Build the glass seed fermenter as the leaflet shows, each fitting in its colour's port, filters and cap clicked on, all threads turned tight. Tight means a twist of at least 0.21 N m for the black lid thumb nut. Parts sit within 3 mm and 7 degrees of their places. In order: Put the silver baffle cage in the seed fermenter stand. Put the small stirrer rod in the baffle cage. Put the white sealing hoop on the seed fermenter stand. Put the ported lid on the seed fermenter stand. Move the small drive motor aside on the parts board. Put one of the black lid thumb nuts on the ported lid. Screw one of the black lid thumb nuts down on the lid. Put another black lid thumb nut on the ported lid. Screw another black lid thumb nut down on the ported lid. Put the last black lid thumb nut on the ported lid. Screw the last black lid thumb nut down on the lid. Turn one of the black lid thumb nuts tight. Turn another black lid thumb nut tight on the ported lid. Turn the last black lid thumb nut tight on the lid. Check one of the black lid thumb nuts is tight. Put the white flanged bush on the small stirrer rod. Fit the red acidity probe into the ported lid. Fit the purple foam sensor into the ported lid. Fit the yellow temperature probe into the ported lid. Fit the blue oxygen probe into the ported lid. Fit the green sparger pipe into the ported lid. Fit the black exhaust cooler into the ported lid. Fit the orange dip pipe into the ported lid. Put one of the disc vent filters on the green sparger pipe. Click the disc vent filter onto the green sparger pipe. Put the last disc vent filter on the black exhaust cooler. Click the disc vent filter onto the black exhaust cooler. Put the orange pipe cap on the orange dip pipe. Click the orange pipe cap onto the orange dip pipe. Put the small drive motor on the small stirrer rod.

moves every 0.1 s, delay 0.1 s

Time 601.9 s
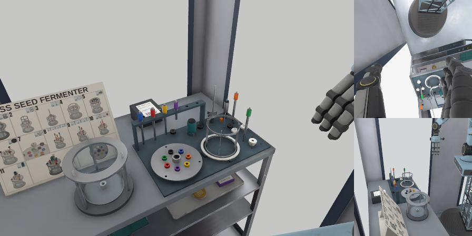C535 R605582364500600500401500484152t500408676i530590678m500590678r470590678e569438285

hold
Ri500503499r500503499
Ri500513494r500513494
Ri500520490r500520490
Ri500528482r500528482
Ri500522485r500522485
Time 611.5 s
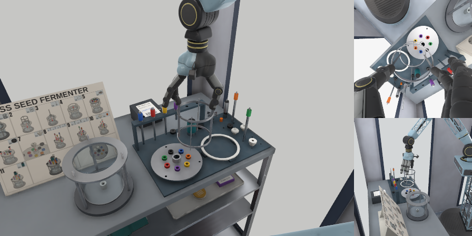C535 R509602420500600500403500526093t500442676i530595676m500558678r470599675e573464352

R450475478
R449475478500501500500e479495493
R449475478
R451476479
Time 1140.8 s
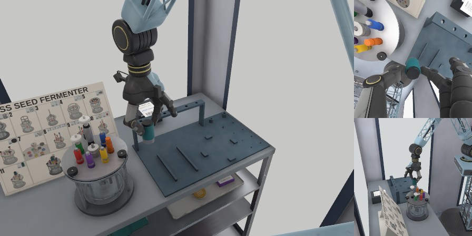C535 R469607398502600503560496580034t500470675i530597676m500527677r470598675e525459333

R456466483i500497501r500497501
R457466483500499501500
R457466482
R457467483500499500500
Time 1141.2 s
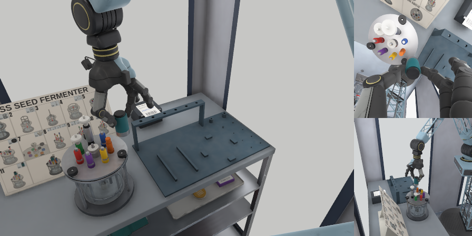C535 R453595391502600503559497580034t500470675i530596676m500527677r470596676e522458328

R463479485
R474501490
R486517495
R495519499
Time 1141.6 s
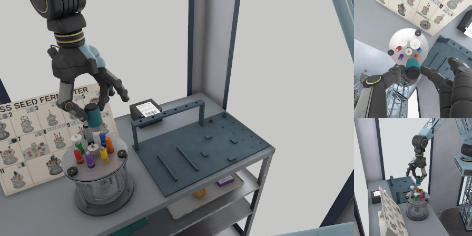C535 R438587385502600503559496581034t500470675i530595676m500527677r470595676e517458325

R499514499
R501509499
R501505500
R500503500
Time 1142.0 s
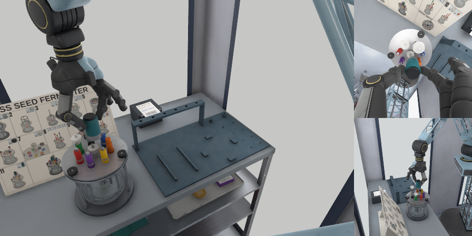C535 R437594384502600503559497581034t500470675i530595676m500527677r470595676e514461327

hold
hold
R501499500
hold
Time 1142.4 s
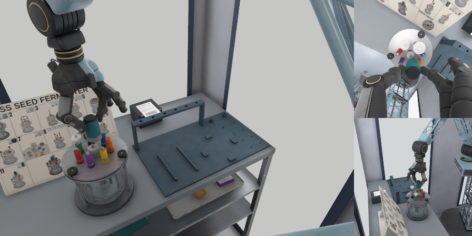C535 R437595384502600503559497581034t500470675i530595676m500527677r470595676e514461327

hold
hold
R494502500
R489507501499500500500
R489511501
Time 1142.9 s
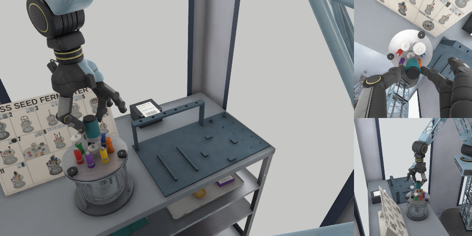C535 R435596385502600502559497581034t500470675i530595676m500527677r470595676e512463328

R495512501e496507509
R500509500
R502507500
R500506500
